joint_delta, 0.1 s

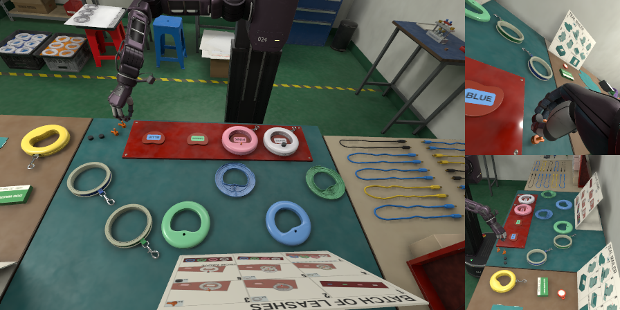R joints 64 91 -85 90 61 -39 49, 423 -547 76, 0 0 -100, 85 -53 0, 12, tips 13 27 104, 20 51 105, 5 51 105, -8 34 50, -18 34 45. Torso joints 648. Base. Camera 1063 -255 648, -63 11 -77, 6 99 10

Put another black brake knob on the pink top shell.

R496486513589434453570488t500505499i499498499m500498499r500500500l500500500 B500500500
